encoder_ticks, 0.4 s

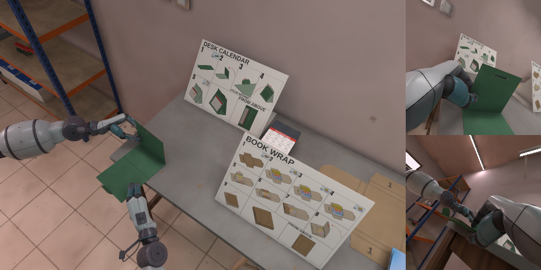R joints 61 28 -61 108 -17 8 58, 611 215 4, 32 85 -42, 16 39 91, 7, tips 21 38 153, 24 78 155, 9 54 93. L joints 30 64 -6 108 87 -17 35, 740 387 60, 42 -77 -48, -91 -33 -26, 0, tips 21 -51 152, 28 -68 154, 6 -66 154. Torso joints 388. Base. Camera 513 -287 958, 39 46 -79, 79 -61 3
2741,2361,1358,3275,1854,2135,2713,7,21,38,153,24,78,155,9,54,93,2392,2781,1981,3275,3041,1856,2450,0,21,-51,152,28,-68,154,6,-66,154,388,0,0,2048

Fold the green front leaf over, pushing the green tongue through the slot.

2742,2361,1357,3274,1854,2135,2713,0,21,45,153,24,70,155,8,54,93,2395,2779,1977,3271,3039,1854,2447,0,17,-61,148,30,-56,150,6,-63,153,388,0,0,2048
